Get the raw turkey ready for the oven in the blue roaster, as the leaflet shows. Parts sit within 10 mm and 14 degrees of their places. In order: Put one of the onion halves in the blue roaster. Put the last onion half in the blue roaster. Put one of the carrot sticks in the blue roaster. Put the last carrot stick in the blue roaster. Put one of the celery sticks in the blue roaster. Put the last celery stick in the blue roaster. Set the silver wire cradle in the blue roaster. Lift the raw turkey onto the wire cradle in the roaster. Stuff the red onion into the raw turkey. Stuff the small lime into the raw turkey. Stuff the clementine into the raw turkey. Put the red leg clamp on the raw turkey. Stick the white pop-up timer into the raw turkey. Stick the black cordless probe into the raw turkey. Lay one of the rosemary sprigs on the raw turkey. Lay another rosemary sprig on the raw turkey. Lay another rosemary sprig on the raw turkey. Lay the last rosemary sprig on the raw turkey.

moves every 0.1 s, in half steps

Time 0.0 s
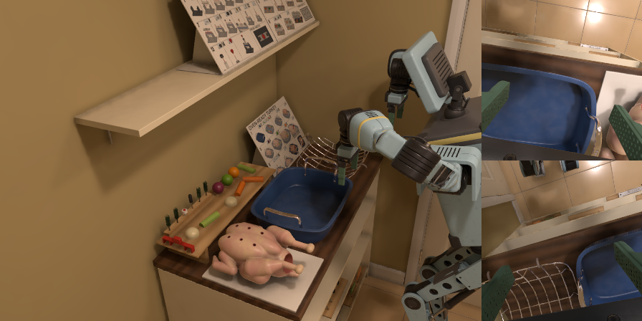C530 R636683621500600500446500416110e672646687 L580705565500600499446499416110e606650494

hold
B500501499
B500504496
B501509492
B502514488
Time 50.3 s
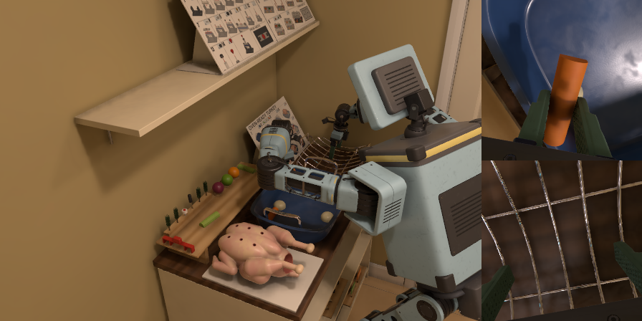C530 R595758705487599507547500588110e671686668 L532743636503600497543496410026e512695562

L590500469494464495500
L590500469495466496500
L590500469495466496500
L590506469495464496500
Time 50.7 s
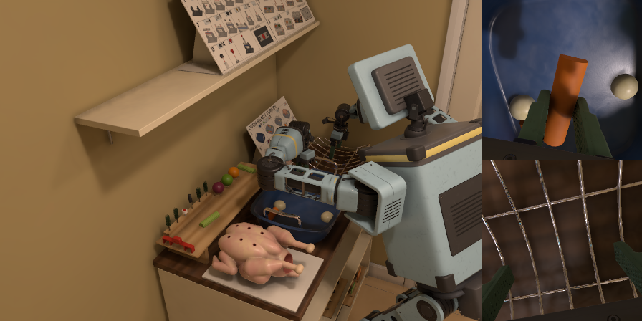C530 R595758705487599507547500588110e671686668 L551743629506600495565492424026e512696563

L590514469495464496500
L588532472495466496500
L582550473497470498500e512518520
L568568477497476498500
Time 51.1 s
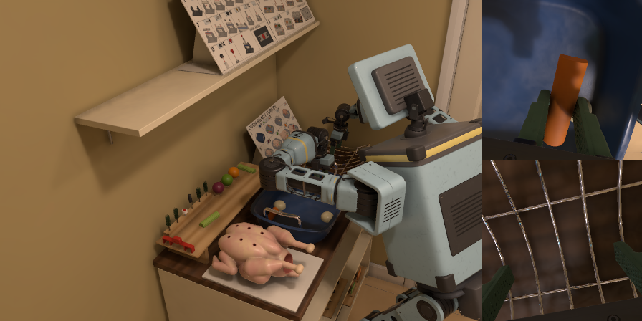C530 R595758705487599507547500588110e671686668 L570750623509599494581489443026e514699567

L556578480498482499500
L539576485498488499500
L527568491498492499500
L515560494
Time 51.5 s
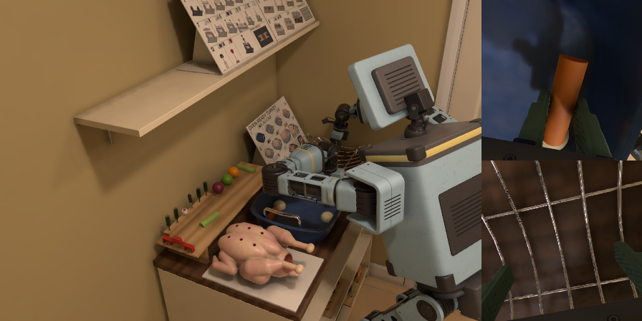C530 R595758705487599507547500588110e671686668 L579766619511599494587488452026e517707569

L507556498500498500500
L503544500
L500532500
L500518500
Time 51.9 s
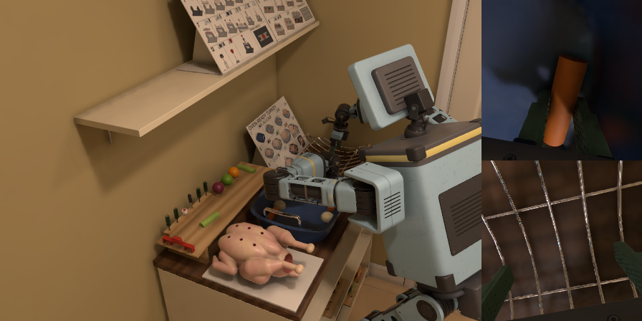C530 R595758705487599507547500588110e671686668 L580776619511599494587488452026e518712570

L500506500500500500516
hold
hold
hold
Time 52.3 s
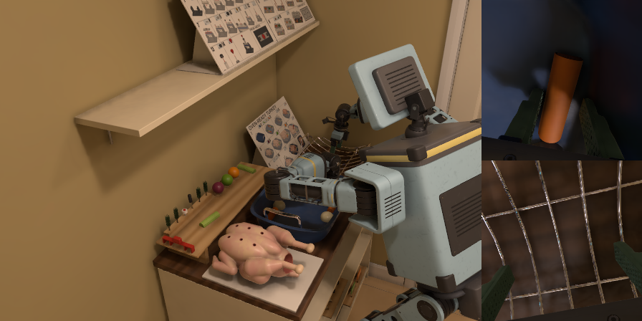C530 R596758705486599507547500588110e671686668 L581776619510599494587488452041e518713570

hold
hold
L493494502
L492476501
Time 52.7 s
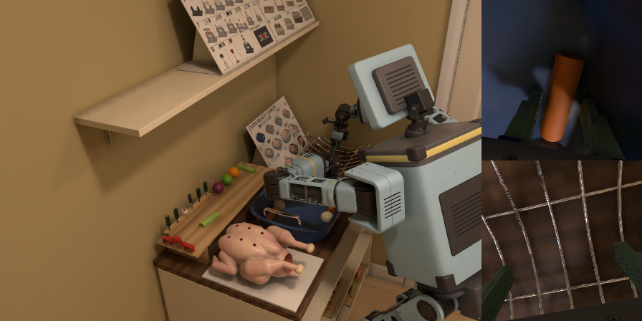C530 R595758705487599507547500588110e671686668 L580775619510599494587488453042e518712570

L488450499
L478434493
L447442484502502501500e470460461
L416462478502504501500e461464439
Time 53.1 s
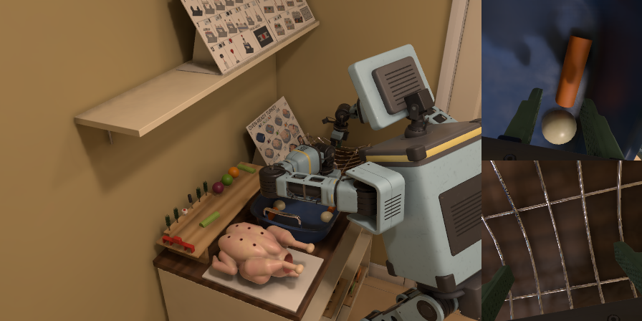C530 R595758705487599507547500588110e671686668 L572763617510599495587489452042e514706565

L400474473500504503500
L397478470502504504500
L397482470502506504500
L397482470
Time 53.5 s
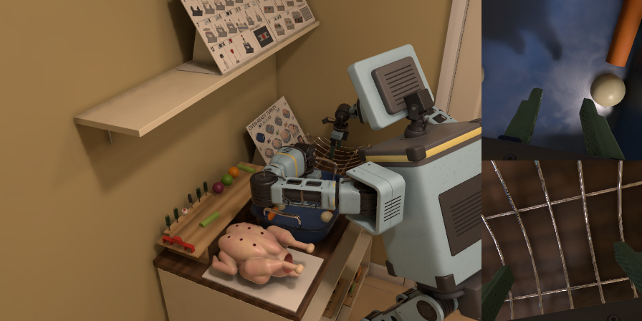C530 R595758705487599507547500588110e671686668 L550758610508600496585491448042e506702548

L397482470502504501500
L395482472503504502500
L395480472502504504500
L398480471502504504500e493484444
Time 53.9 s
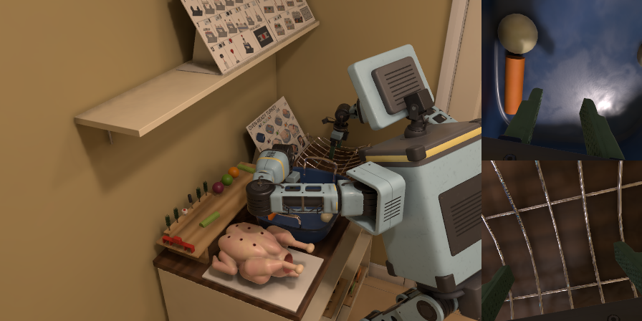C530 R595758705487599507547500588110e671686668 L527754604506600497584493446042e503700533

L398482471502504504500e496484446
L397482470500504503500
L395482472500504503500
L397484470502506504500
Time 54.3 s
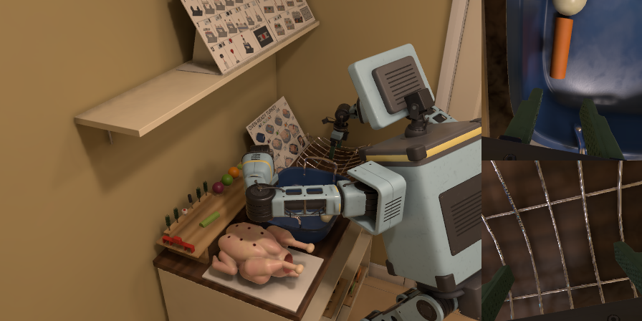C530 R595758705487599507547500588110e671686668 L505750598505600497582495443042e502697523

L397480470
L398480471502504504500
L397482473502504504500
L395482472502504504500
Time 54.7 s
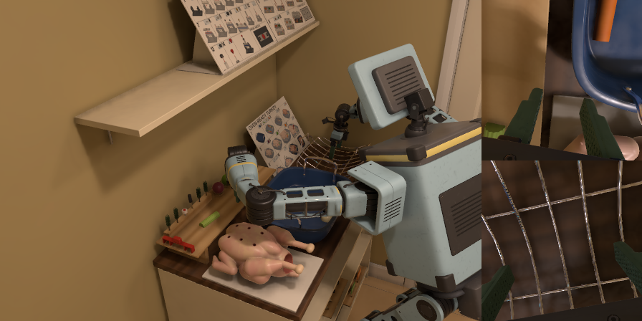C530 R595758705487599507547500588110e671686668 L483746591503600499580497440042e502697518

L397480470502504504500
L399482470502504504500e498486509
L408484474500504503500
L420484479499504504497
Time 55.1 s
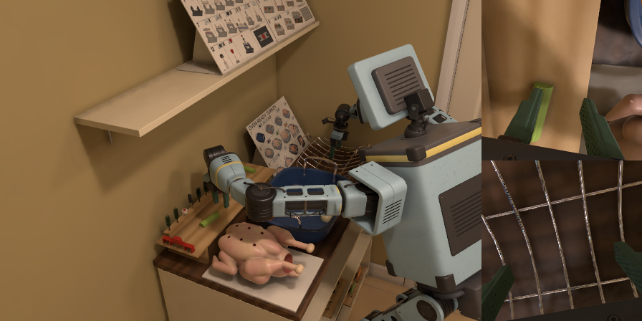C530 R595758705487599507547500588110e671686668 L462742585502600500578498438042e502695519

L441488484
L462494490500502503500
L482498496
hold
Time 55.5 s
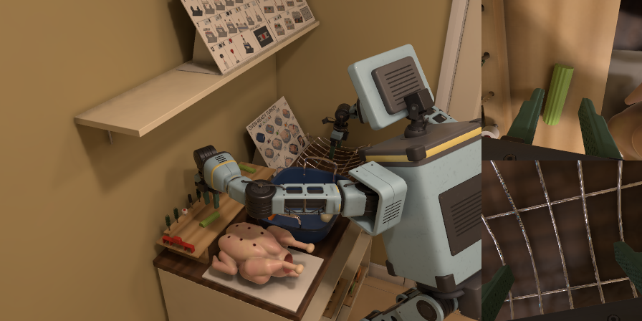C530 R595758705487599507547500588110e671686668 L455741584500600500578500437039e502694522

hold
L500500500
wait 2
L498508499
L498520499
L498536499500502500500
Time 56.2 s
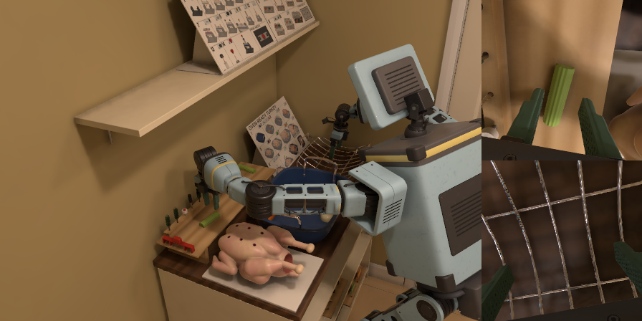C530 R595758705487599507547500588110e671686668 L455743583500600500578500437039e502695522

L498546499
L498550499
L500548500
L500538500
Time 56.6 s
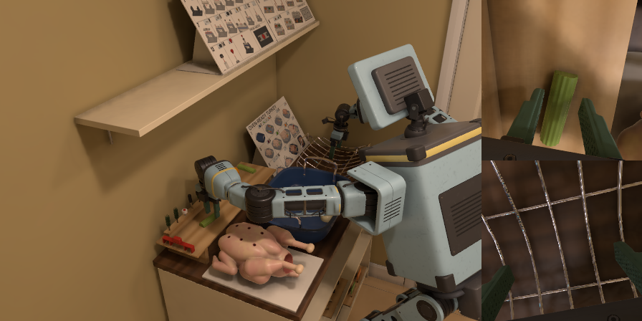C530 R595758705487599507547500588110e671686668 L455753583500600500577500436039e502698522

L500526500
L500514500
hold
hold
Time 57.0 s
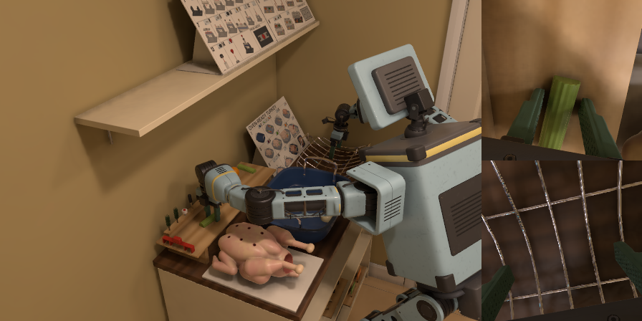C530 R595758705487599507547500588110e671686668 L455757583500600500577500436039e502699522

L500500500500500500497
hold
L500500500500500500497
hold
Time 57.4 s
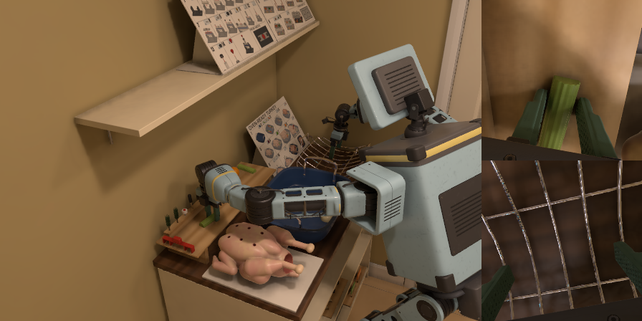C530 R595758705487599507547500588110e671686668 L455757583500600500577500436033e502699522

L500500500500500500497
hold
L499500502500500500497
hold
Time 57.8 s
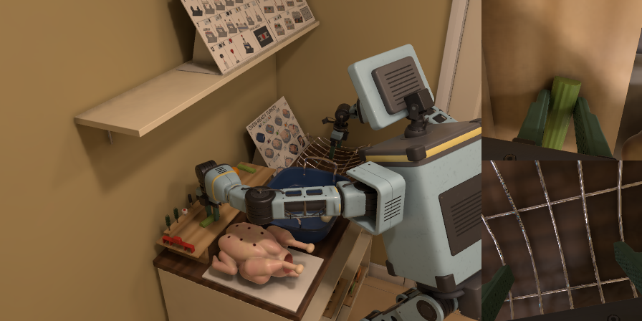C530 R595758705487599507547500588110e671686668 L455757583500600500577500436027e502699522

L500500500500500500497
hold
hold
hold
L500496500500500500497
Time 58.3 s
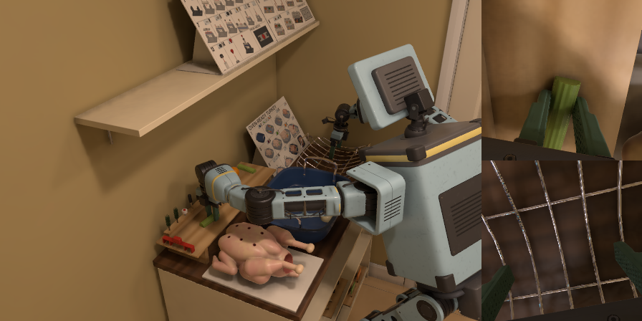C530 R595758705487599507547500588110e671686668 L455757583500600500577500436025e502699522

L500486500
L500472500
L500462500
L500460500
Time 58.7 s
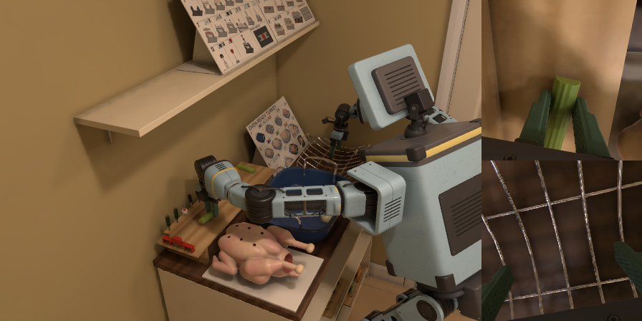C530 R595758705487599507547500588110e671686668 L455750583500600500577500436025e502698522

L500468500
L502480501
hold
hold
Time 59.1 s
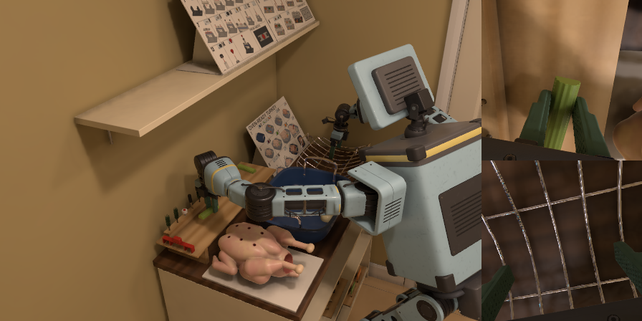C530 R595758705487599507547500588110e671686668 L455747583500600500577500436025e502696522

hold
L507490501
L517476501
L533460500
L550452501500498497500
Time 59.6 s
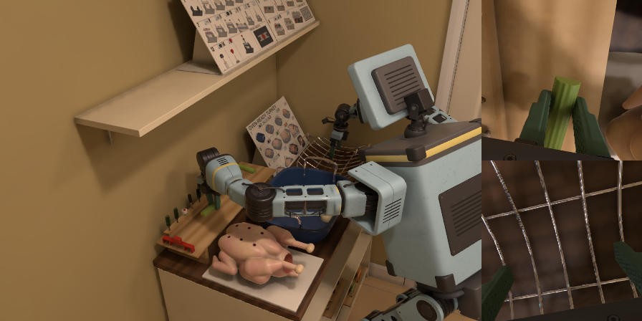C530 R595758705487599507547500588110e671686668 L459742583500600500577500436025e502695520

L570448501498496496500
L584450502498494496500
L597464502498494496500e503486470
L604478503498494496500
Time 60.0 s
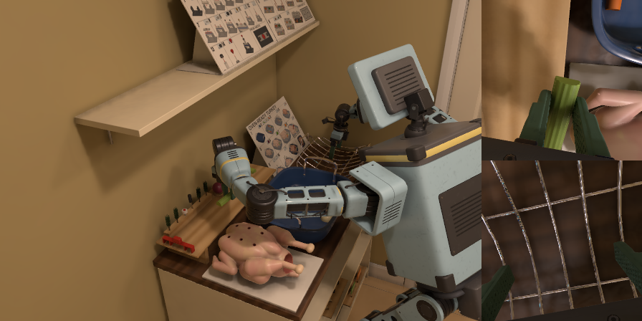C530 R595758705487599507547500588110e671686668 L476732584502600499579498439025e503692514

L607490502498494496500
L607498502496494495500
L607502502496494495500
L607500502496494495500
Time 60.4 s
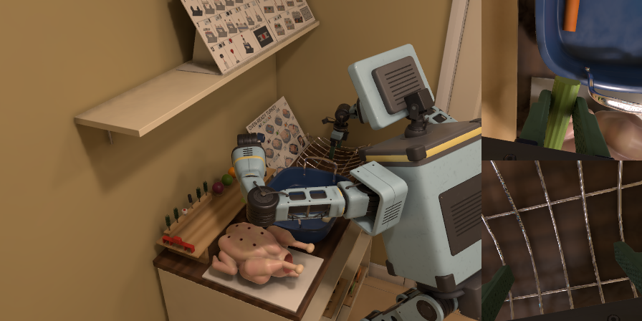C530 R595758705487599507547500588110e671686668 L499731584503600497582496443025e503692510

L607500502498494493500
L609500504498494493500
L608500505498494496500e498488519
L608502505498496496500
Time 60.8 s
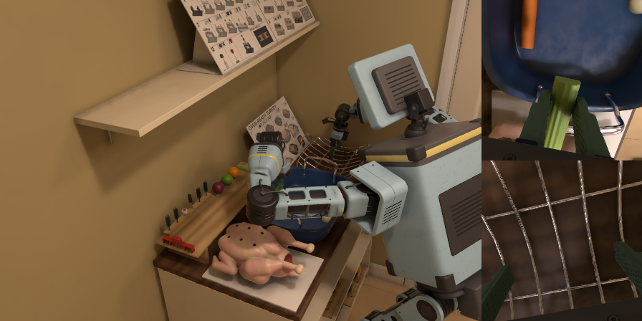C530 R595758705487599507547500588110e671686668 L521731585506600496584493447025e503692512

L607506502496496495500
L604516503496494495500
L596536504498494496500
L587558502498496496500
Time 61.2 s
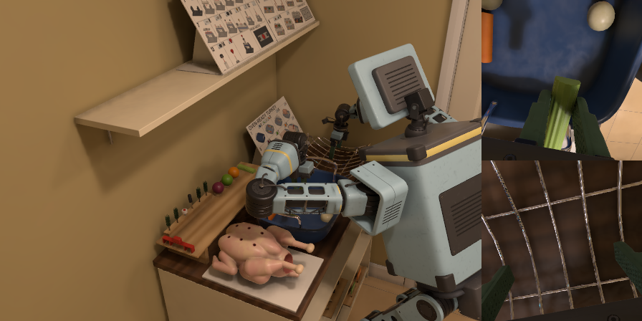C530 R595758705487599507547500588110e671686668 L543735585508600495586491450025e502691520

L570576501498496496500
L557588501e498528532
L547592501500498497500e501530531
L543590500
